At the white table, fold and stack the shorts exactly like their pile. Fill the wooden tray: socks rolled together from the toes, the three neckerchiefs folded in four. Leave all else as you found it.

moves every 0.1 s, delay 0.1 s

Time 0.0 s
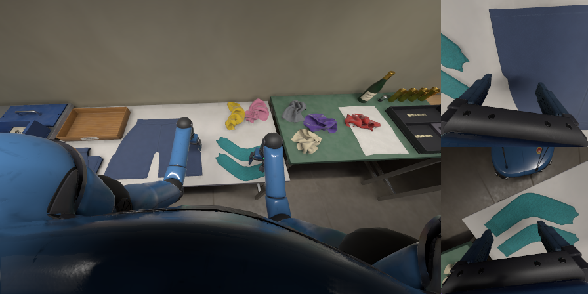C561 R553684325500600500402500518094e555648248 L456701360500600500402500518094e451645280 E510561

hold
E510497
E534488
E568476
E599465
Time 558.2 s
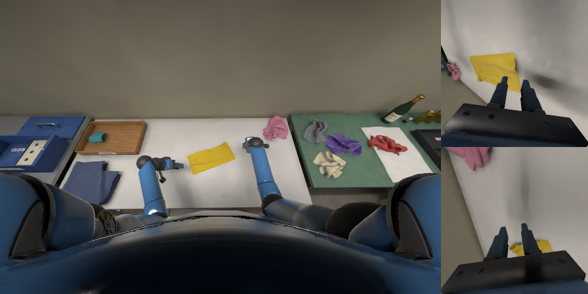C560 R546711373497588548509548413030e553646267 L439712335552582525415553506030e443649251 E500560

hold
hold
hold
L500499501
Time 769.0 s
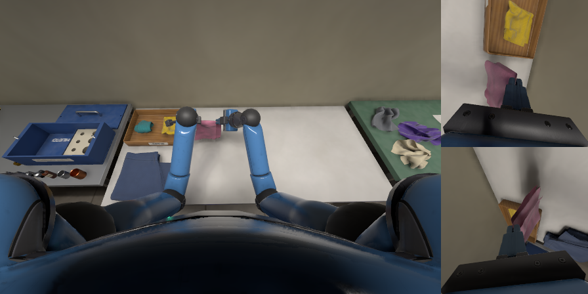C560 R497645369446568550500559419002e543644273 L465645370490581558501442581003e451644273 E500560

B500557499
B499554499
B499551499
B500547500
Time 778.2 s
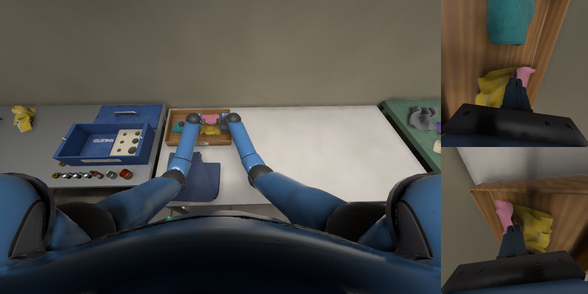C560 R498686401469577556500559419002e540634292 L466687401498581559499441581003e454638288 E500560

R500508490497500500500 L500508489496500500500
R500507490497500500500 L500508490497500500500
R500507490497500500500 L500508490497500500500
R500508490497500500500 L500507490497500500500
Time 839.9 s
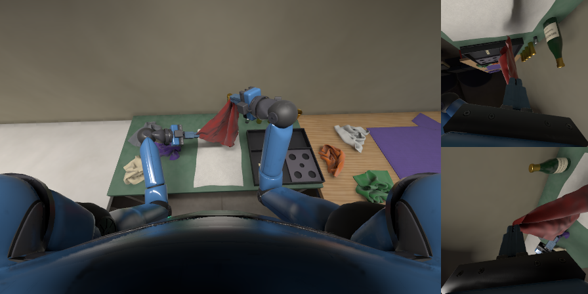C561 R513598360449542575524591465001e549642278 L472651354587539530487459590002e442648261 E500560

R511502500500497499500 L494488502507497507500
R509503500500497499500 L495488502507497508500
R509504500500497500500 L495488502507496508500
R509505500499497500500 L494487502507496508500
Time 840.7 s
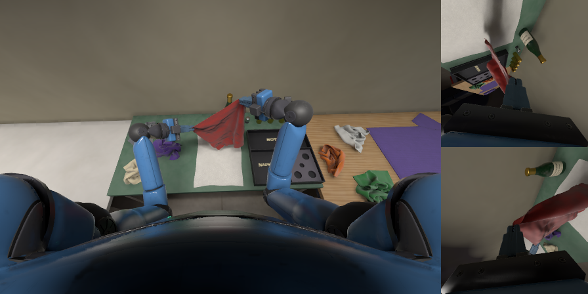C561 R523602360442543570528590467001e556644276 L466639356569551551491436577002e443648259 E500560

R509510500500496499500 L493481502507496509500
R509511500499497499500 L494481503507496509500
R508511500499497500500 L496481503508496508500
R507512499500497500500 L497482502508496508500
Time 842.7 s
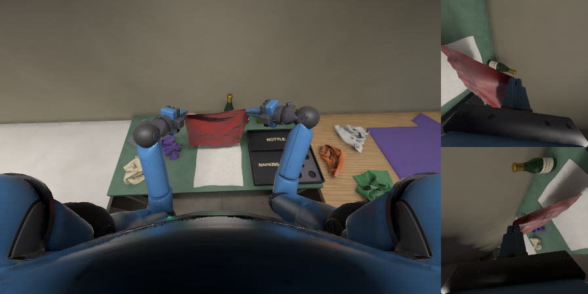C561 R530616360432546556536589470001e560645271 L462616359529547584516412544002e446648257 E500560

hold
hold
hold
hold
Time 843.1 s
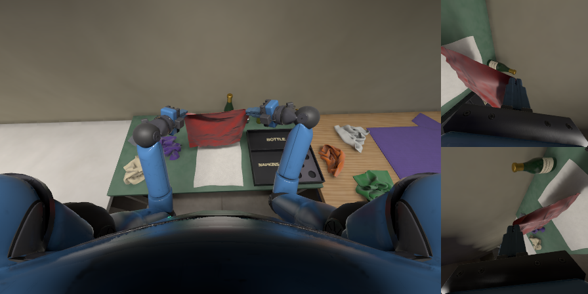C560 R530616360432546556536589470001e560645271 L462616359529547584516412544002e446648257 E500560

hold
hold
hold
hold
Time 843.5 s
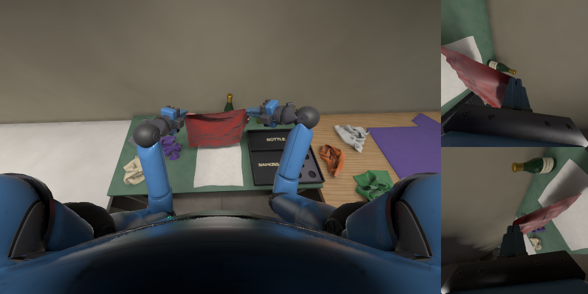C560 R530616360432546556536589470001e560645271 L462616359529547584516412544002e446648257 E500560

hold
L500499500
R500496500e500496500 L500495500e500496501
R500488500e500489499 L500488500e500488501
R500482499e500482499 L500483499e500482500
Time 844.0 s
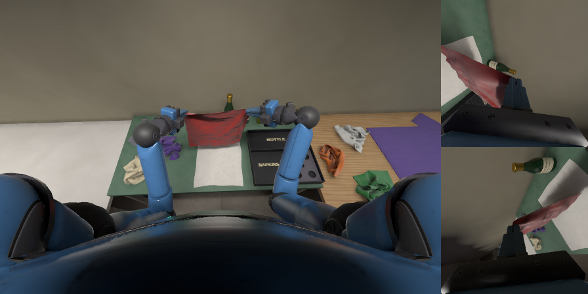C561 R530616360432546556536589470001e560644271 L462616359529547584516412544002e446647258 E500560

R500482499e500482499 L500483499e500482499
R500488499e500487499 L500488499e500487499
hold
hold
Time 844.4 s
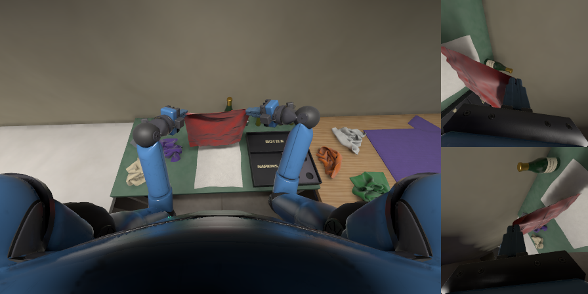C560 R530616360432546556536589470001e560645271 L462616359529547584516412544002e446649257 E500560

hold
hold
hold
hold
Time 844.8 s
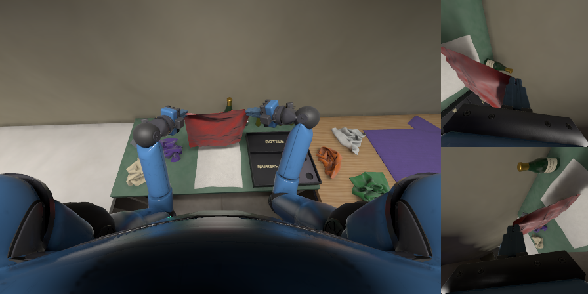C561 R530616360432546556536589470001e560645271 L462616359529547584516412544002e446648257 E500560

B499501500
B497505500
B495511500
B493517499
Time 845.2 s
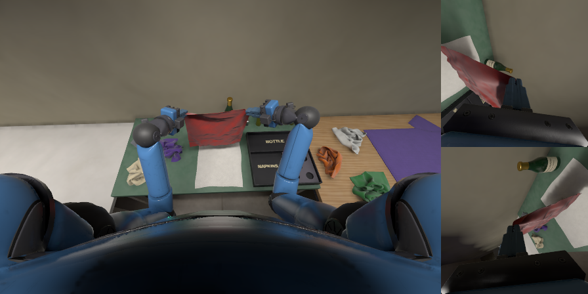C561 R529616360431546556535589470001e558645271 L462616359529547584516412544002e445648257 E500560

B491522499
B489527500
B487531500
B486535500
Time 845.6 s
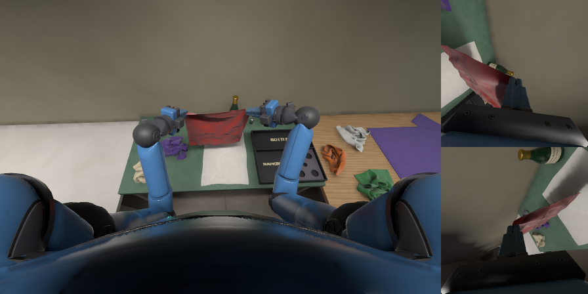C561 R530616360432546556536589470001e559645271 L462616359529547584516412544002e446648257 E500560

B484539500
B483542500
B482544500
B481546500
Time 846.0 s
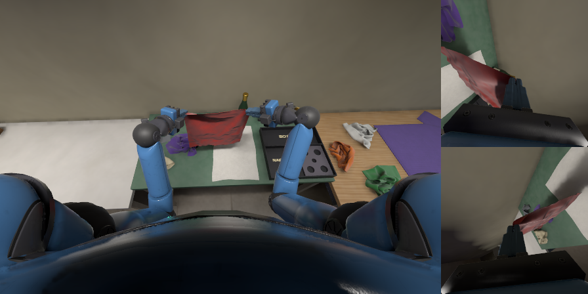C561 R530616360432546556536589470001e559645271 L462616359529547584516412544002e446648257 E500560

B480548500
B480549500
B480549499
B480548499
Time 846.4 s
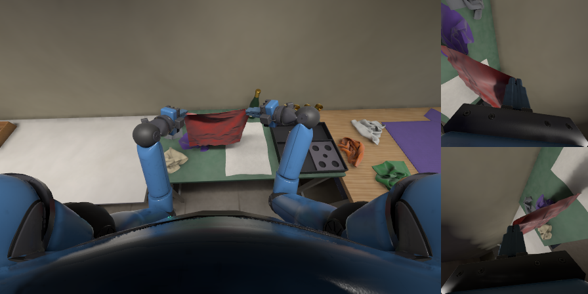C560 R530616360432546556536589470001e560645271 L462616359529547584516412544002e446648257 E500560

B480548500
B481546500
B482543500
B484540500
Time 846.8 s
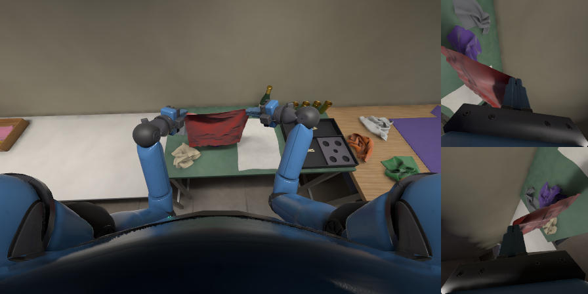C560 R530616360432546556536589470001e560645271 L462616359529547584516412544002e447648257 E500560

B485537500
B487533500
B488529500
B490524500
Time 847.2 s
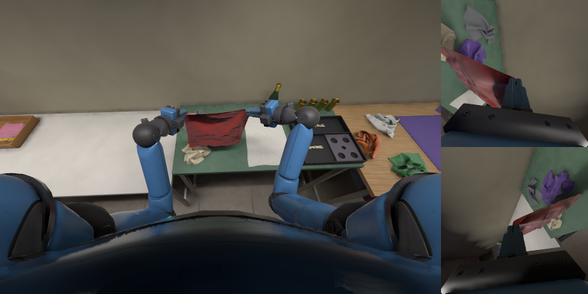C560 R530616360432546556536589470001e560645271 L462616359529547584516412544002e447648257 E500560

B492519500
B495513500
B496508499
B498504500
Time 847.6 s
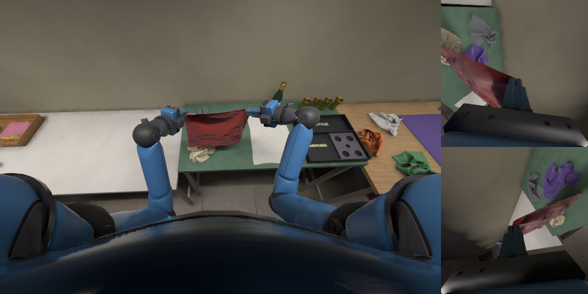C560 R530616360432546556536589470001e561645271 L463616359529547584516412544002e447648258 E500560

B500503500
B501507500
B500512500
B500517500
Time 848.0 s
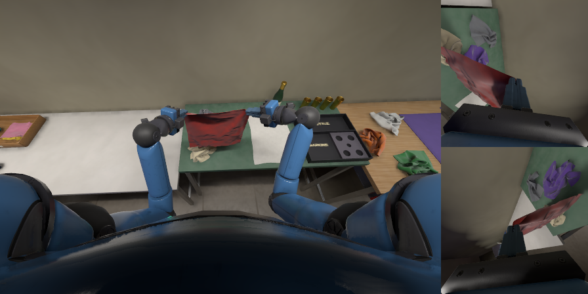C561 R529616360431546556535589470001e558645271 L462616359528547584516412544002e445648257 E500560

B500521500
B500526500
B500530500
B500534500
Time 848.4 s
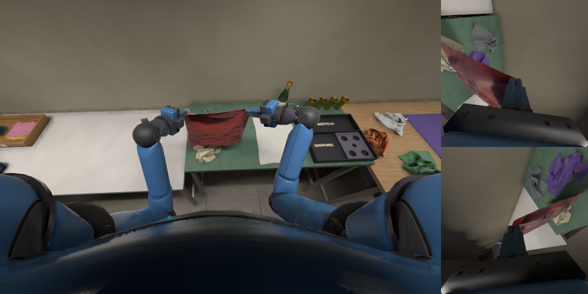C560 R530616360432546556536589470001e560645271 L462616359529547584516412544002e446648257 E500560

B500538500
B500541500
B500545500
B500549500
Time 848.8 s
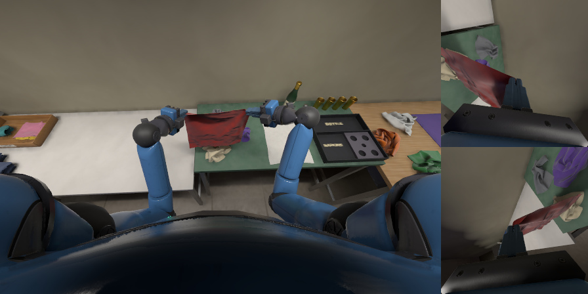C561 R530616360432546556535589470001e559645271 L462616359529547584516412544002e446648257 E500560

B500551500
B500554500
B500556500
B500558500
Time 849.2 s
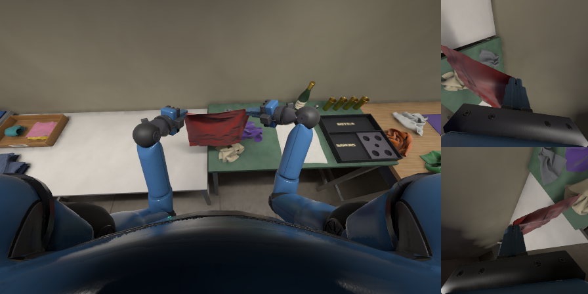C560 R530616360432546556536589470001e559645271 L462616359529547584516412544002e446648257 E500560

B500560500
B500561500
B500562500
B500562500
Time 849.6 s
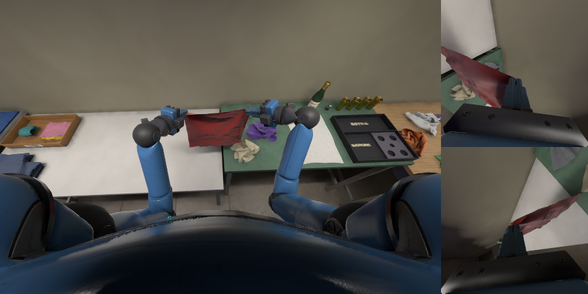C561 R530616360432546556536589470001e560645271 L462616359529547584516412544002e446648257 E500560

B500563500
B500563500
B500562500
B500561500
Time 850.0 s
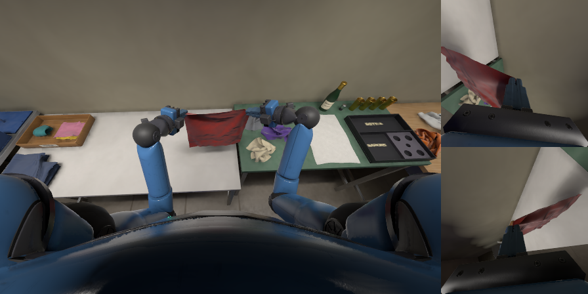C561 R530616360432546556536589470001e560645271 L462616359529547584516412544002e446648257 E500560

B500559500
B500558500
B500556500
B500554500
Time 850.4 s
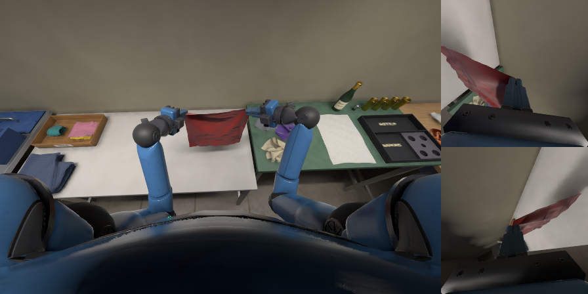C560 R530616360432546556536589470001e560645271 L462616359529547584516412544002e446648257 E500560

B500551500
B500549500
B500546500
B500542500
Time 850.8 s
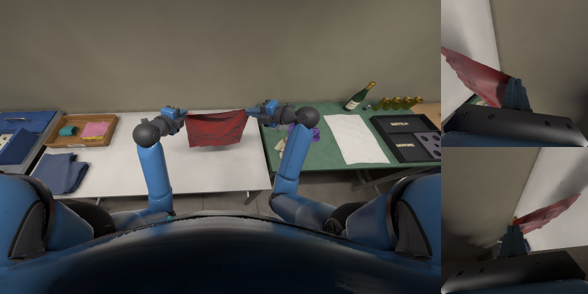C561 R530616360432546556536589470001e560645271 L462616359529547584516412544002e447648257 E500560

B500538500
B500534500
B500530500
B500526500
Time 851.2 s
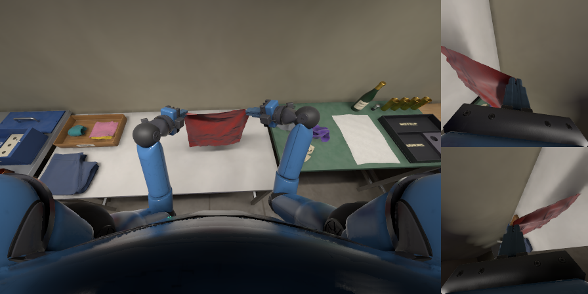C560 R530616360432546556536589470001e560645271 L462616359529547584516412544002e447648257 E500560

B500522500
B500517500
B500512500
B500507500
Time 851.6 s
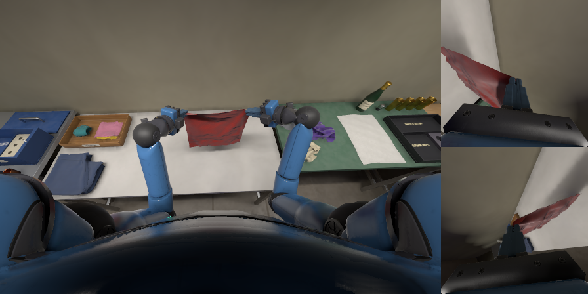C561 R530616360432546556536589470001e561645271 L463616359529547584516412544002e447648257 E500560

B500504500
B502507500
B506517500
B511530500
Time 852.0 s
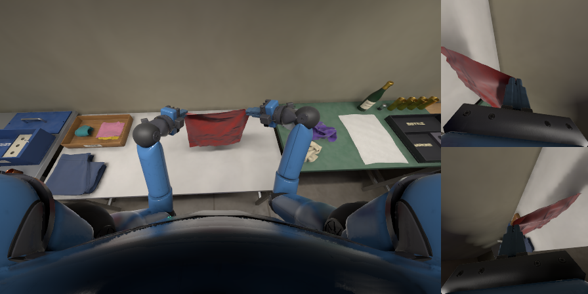C560 R529616360431546556535589471001e557645272 L462616359528547584516412544002e444649258 E500560

B515541500
B518549500
B521555500
B522559500
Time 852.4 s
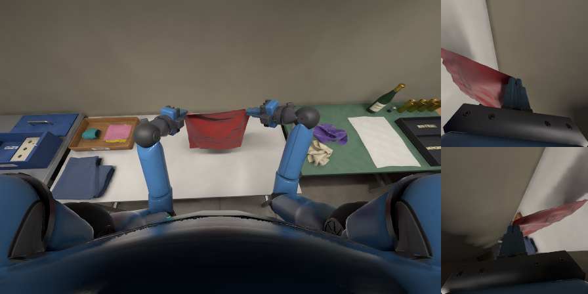C560 R530616360432546556536589470001e560645271 L462616359529547584516412544002e447648257 E500560

B521558499
B520555499
R503499499501500500500 B518549500
R502499499 B515542500
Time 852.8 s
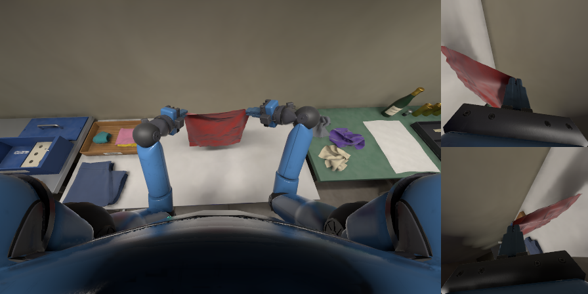C561 R530616360432546557536589471001e560645271 L462616359529547584516412544002e447648257 E500560

B512532500
B508521500
hold
hold
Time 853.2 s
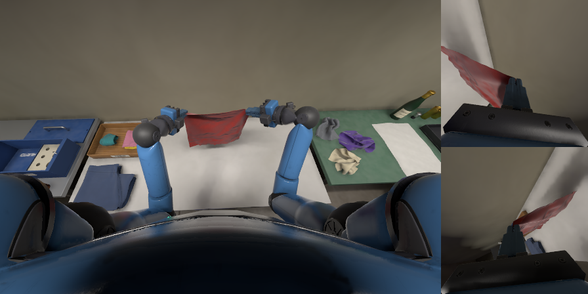C561 R530616360432547557536588471001e562645270 L463617359529547583515412544002e449648256 E500560

hold
hold
hold
hold
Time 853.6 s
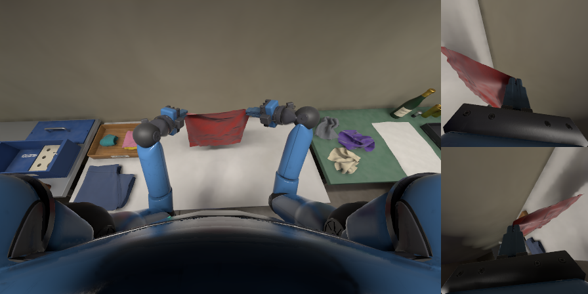C560 R529616360432546557535589471001e558645272 L462616359528547584516412544002e445649258 E500560

hold
hold
hold
hold
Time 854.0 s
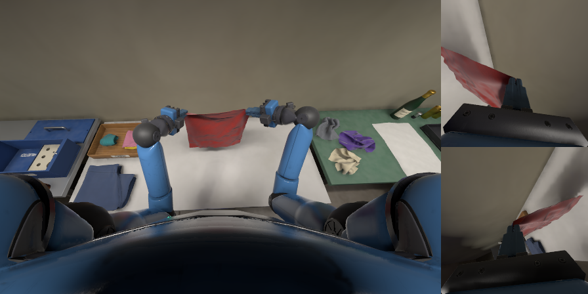C561 R530616360432546557536589471001e560645271 L462616359529547584516412544002e447648257 E500560

hold
hold
hold
hold
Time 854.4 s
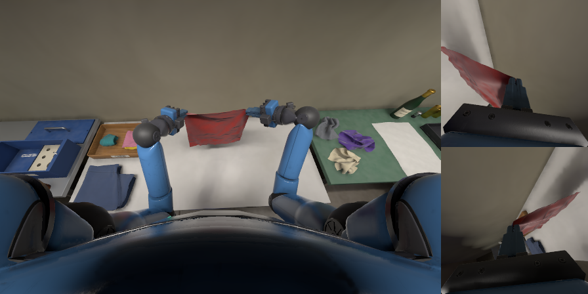C560 R530616360432546557536589471001e559645271 L462616359529547584516412544002e446648257 E500560

hold
hold
hold
hold
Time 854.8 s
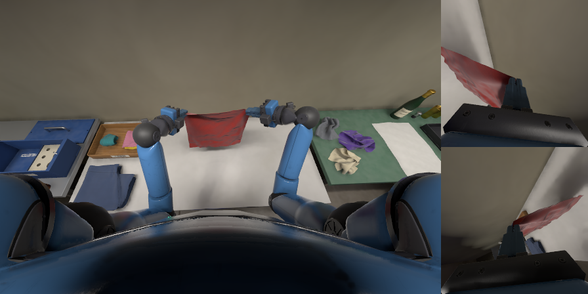C560 R530616360432546557536589471001e559645271 L462616359529547584516412544002e446648257 E500560

hold
hold
hold
hold
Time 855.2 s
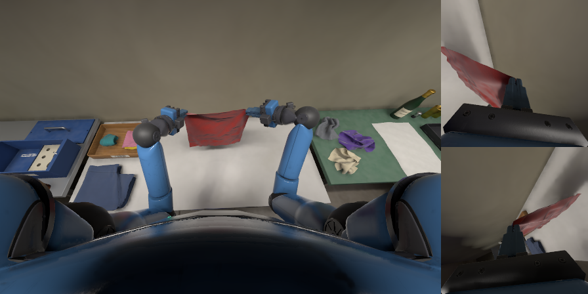C561 R530616360432546557536589471001e560645271 L462616359529547584516412544002e446648257 E500560

hold
hold
hold
hold
hold
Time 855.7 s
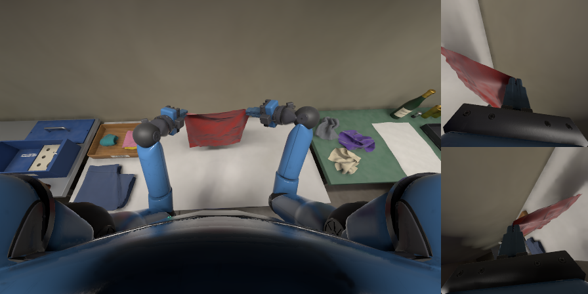C560 R530616360432546557536589471001e559645271 L462616359529547584516412544002e446648257 E500560

hold
hold
hold
R500501499498500501500 L500501499499500500500
R499502498496500501500 L499502498498500501500
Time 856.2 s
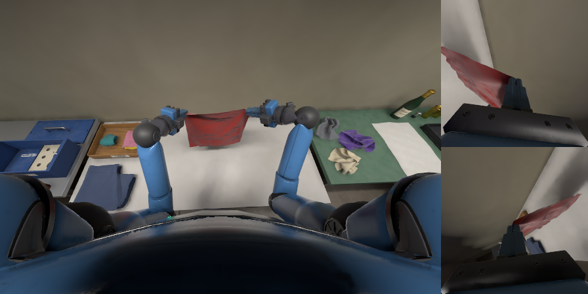C560 R530616360431546556535589470001e560645271 L462616359529547583516412544002e446648257 E500560

R499503497495500501500 L498504497497501501500
R498505496495501502500 L498505496497501501500
R498507494495501502500 L498507495497500501500
R497509493496500502500 L497509493497500501500
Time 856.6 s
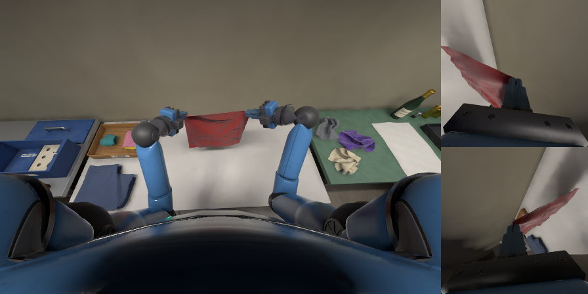C561 R529619358431549553533587463001e559645270 L461619357528551581517414548002e446648257 E500560

R497510492496500502500 L497510491497501501500
R497511491495500501500 L496511491497501501500
R496513490495500501500 L496513490497500501500
R496514490495500502500 L496514490498500501500
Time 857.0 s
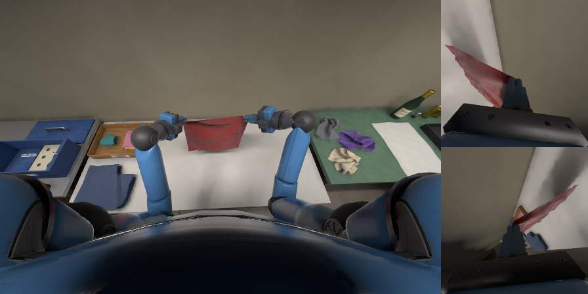C560 R527624355430551550531585457001e558646266 L460624354528555578519417552002e446649253 E500560

R496514489495501502500 L495515490498500501500
R496515488495501502500 L495515489497501501500
R495516488496500501500 L495515488497501501500
R495516488496500501500 L495516488497500501500
